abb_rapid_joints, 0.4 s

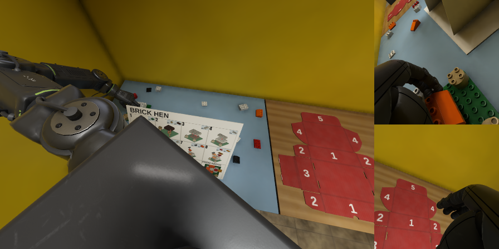R joints -3 115 17 119 -84 58 -140, 461 -332 1262, 0 0 -100, 100 0 0, 81, tips 13 -10 103, 18 89 104, 3 90 105, -11 90 102, -24 88 86. L joints 84 105 -130 82 149 -54 -118, 223 546 904, -1 -1 -100, -52 85 0, 47, tips 13 -10 104, 20 -69 105, 6 -69 105, -9 -36 47, -18 -35 43. Torso joints 835. Base. Head 40 61. Camera 101 43 1487, 36 31 -88, 65 -76 0
T_ROB_R: MoveAbsJ [-3.2,115.5,16.9,119.1,-84.2,58.4,-140.0], vmax, fine, tool0;
T_ROB_R: g_MoveTo 80.6;
T_ROB_R: Set_thumb [12.5,-10.4,103.3];
T_ROB_R: Set_index [17.8,89.0,104.3];
T_ROB_R: Set_middle [3.3,89.6,105.3];
T_ROB_R: Set_ring [-10.5,89.9,102.2];
T_ROB_R: Set_little [-23.7,87.8,85.8];
T_ROB_L: MoveAbsJ [84.5,104.8,-130.5,81.7,148.5,-54.3,-118.5], vmax, fine, tool0;
T_ROB_L: g_MoveTo 46.6;
T_ROB_L: Set_thumb [13.1,-10.0,104.3];
T_ROB_L: Set_index [20.5,-69.1,105.4];
T_ROB_L: Set_middle [5.7,-69.3,105.1];
T_ROB_L: Set_ring [-8.9,-36.0,46.8];
T_ROB_L: Set_little [-18.4,-34.9,42.8];
Set_torso [835.3];
Set_base [0.0,0.0,0.0];
Set_head [40.4,61.3];

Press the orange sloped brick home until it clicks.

T_ROB_R: MoveAbsJ [-3.3,115.5,16.9,119.1,-84.2,58.3,-140.0], vmax, fine, tool0;
T_ROB_L: MoveAbsJ [81.9,111.1,-121.3,91.5,140.9,-51.3,-112.4], vmax, fine, tool0;
T_ROB_L: g_MoveTo 58.6;
T_ROB_L: Set_thumb [13.1,-3.6,104.4];
T_ROB_L: Set_index [20.4,-74.7,105.4];
T_ROB_L: Set_middle [5.7,-75.1,105.1];
T_ROB_L: Set_ring [-8.9,-35.1,49.8];
T_ROB_L: Set_little [-18.4,-33.9,45.8];
Set_head [40.3,61.3];
